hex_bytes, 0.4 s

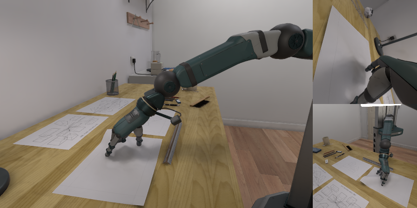R -102 297 514, -22 93 31, -83 -1 -56, 63, tips 13 -8 124, 14 98 126, 6 44 72. Camera 309, 0 29 96, 100 1 0

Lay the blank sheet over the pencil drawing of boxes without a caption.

8038037F880980F80983F8008008008008008008008027C4
